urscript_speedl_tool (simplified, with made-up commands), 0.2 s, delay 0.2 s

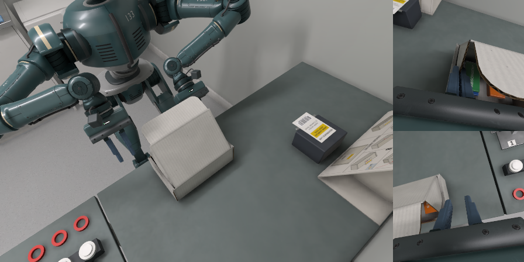R -260 512 357, 29 85 -43, -82 -1 -57, 26. L -32 576 526, 49 58 -65, -79 -2 -61, 2. Base. Camera 701, -9 77 63, 99 11 0

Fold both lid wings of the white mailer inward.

right: speedl(in_tool([0.130, -0.145, -0.013, 0.04, -0.86, -0.04]), a=5)
right: rq_move(102)
left: speedl(in_tool([0.000, 0.000, 0.000, 0.00, 0.00, 0.00]), a=5)
left: rq_move(255)
set_base([0.000, 0.000, 0.00])
